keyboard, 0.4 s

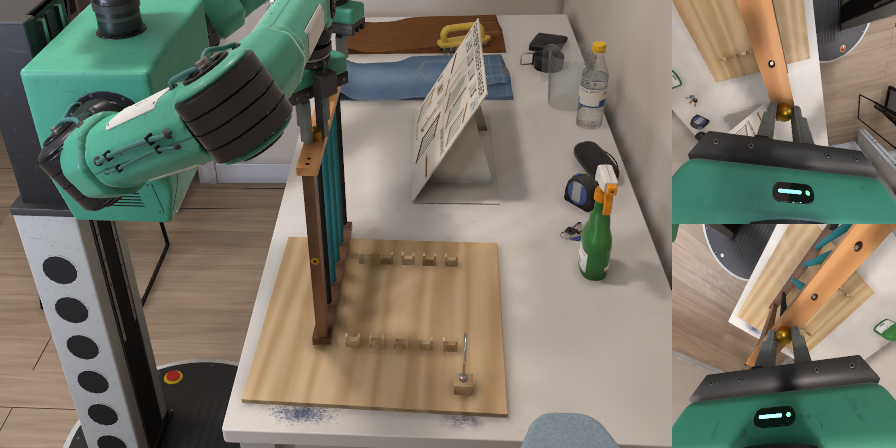R -65 619 1160, 0 100 1, 76 -1 65, 22. L -35 620 1413, 0 100 -1, -86 0 51, 22. Base. Camera 1757, -3 57 82, 100 5 0

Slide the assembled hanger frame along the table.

R> f6 w1 x22 L> f6 w1 x22
